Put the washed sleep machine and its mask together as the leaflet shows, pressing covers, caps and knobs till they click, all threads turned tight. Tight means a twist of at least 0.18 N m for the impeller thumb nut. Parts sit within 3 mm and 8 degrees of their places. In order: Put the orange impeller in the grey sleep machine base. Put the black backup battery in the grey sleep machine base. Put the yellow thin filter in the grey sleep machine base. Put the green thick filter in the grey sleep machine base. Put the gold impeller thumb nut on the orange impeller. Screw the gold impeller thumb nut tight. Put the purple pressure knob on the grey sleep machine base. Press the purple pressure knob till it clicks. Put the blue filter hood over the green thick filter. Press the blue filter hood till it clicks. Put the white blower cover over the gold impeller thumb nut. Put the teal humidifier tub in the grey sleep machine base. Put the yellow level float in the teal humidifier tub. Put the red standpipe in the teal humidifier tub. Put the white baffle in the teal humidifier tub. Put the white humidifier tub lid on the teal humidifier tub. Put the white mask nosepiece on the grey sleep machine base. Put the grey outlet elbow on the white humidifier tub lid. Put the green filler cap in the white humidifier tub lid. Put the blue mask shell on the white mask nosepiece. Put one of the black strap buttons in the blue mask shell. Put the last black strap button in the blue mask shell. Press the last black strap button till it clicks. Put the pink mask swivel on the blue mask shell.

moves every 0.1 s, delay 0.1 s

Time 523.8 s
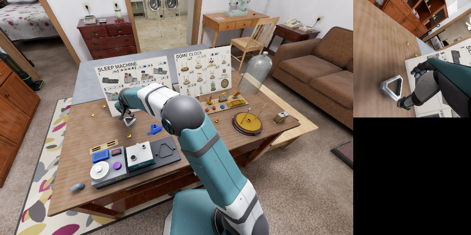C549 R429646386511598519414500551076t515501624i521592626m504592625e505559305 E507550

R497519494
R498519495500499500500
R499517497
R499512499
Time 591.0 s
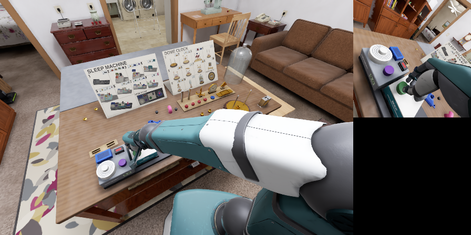C549 R457632322496600503420495560010t518532626i523557625m506556625e542532263 E507550

R500493500t497504499
R500498500
hold
Rt500501500
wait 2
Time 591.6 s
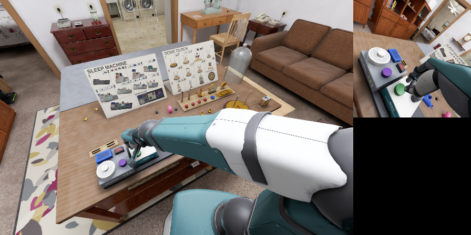C549 R457629322496600503420495560005t515536624i523557625m506556625e544532262 E507550

Rt500488500i500512500m500513500
Rt500480500i500518500m500519500
Ri500517500m500518500
hold
hold
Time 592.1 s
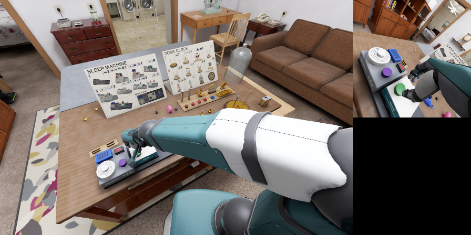C549 R457629322496600503420495560037t515520625i523573625m506573625e544532262 E507550

hold
hold
hold
R500501500500501501500
R500504501499503502500
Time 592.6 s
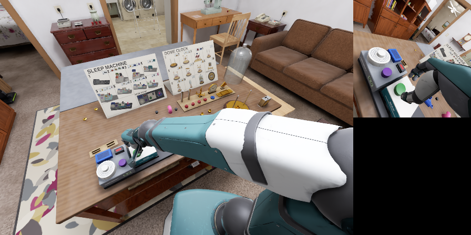C549 R457629322496600503420495560045t515517624i523576625m507577625e544532262 E507550

R500508501497505503500
R500512501495508504500
R500515502494510505500
R500517502494511505500
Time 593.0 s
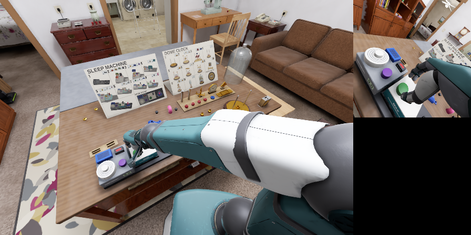C549 R456633323491600498426494567045t515517624i523576625m507577625e543532263 E507550

R500516502495509505500
R500513501497506503500
R500510501498503502500
R500507500
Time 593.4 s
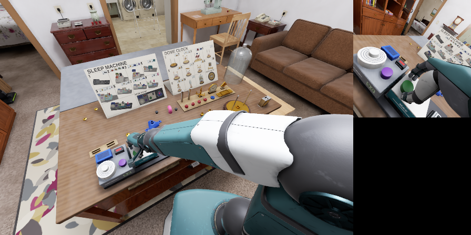C549 R456640323485599493435495576045t515517624i523576625m507577625e539532266 E507550

R500503500500500500500
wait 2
Rt500506500i500496500m500495500
hold
Rt500506500i500496500m500495500
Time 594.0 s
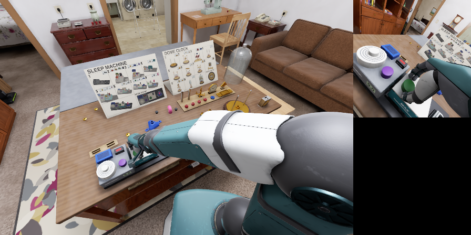C549 R456641323484598493435495576044t515517624i523576625m506576625e538532267 E507550

Rt500501500i500496500m500495500
Ri500496500m500495500
Ri500496500m500495500
Ri500496500m500495500
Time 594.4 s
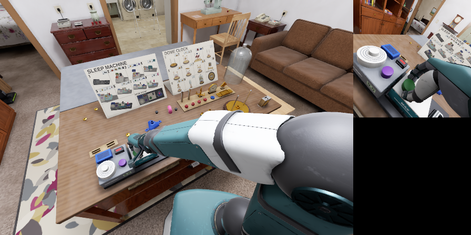C549 R456641323484598493435495576034t515520625i523570625m506569625e538532267 E507550

Ri500496500m500495500
Ri500496500m500500499
Rt500502499i500501500m500499499
Rt501509499i500499500m500496499
Rt501514497i499496498m500493498
Rt501517497i499492498m499491497
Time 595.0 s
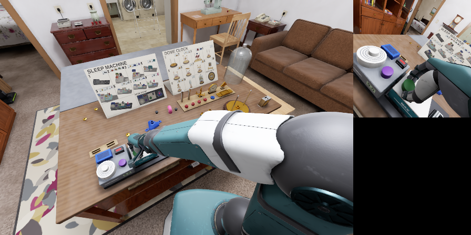C549 R456641323484598493435495576030t515521624i524567625m507566625e538532267 E507550

hold
Rm499491497
Rm500491497
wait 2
R500499501
R500498501
R500497500
R501496500
hold
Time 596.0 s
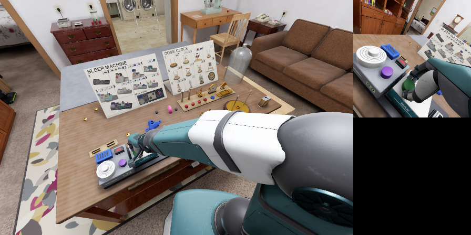C549 R456640323484598493435495576028t515522624i524565625m506565625e538532267 E507550

R500498500
hold
hold
hold
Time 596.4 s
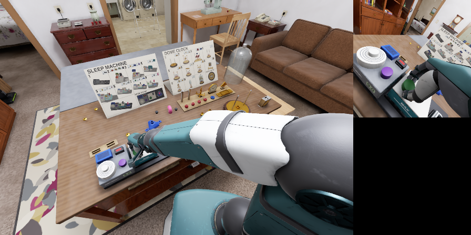C549 R456640323484598493435495576028t515522624i524566625m506565625e539532266 E507550

R500501500
R500502500
R500503500
R500503500
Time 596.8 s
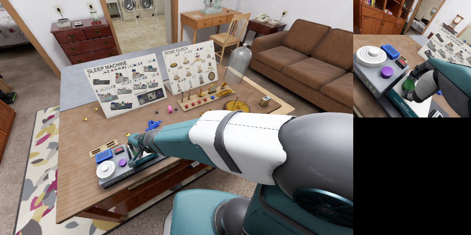C549 R456640323484598493435495576028t515522624i524565625m506565625e538532267 E507550

hold
R501502500
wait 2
Rt501508498i500497499m500496498
Rt499500500i500499500m500499500
Rt500498500i500502500m500502500
Rt500496500i500504500m500504500
R500502500t500492500i500510500m500512500
Rt500491500i500509500
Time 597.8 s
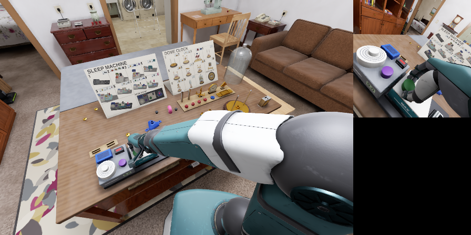C549 R456641323484598493435495576032t515521624i524568625m506568625e538532267 E507550

Rm500506500
Rt500493500
R501501500
R501500500
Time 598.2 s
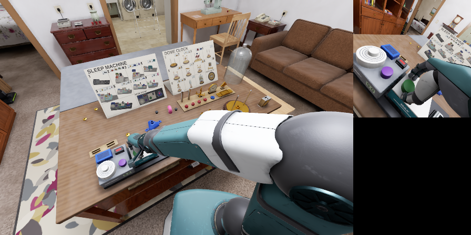C549 R456641323484598493435495576047t515515624i524577625m506577626e538532267 E507550

R501496499t500496501
R501490499t500500501
R500484500t500505500
R500480501t500506500
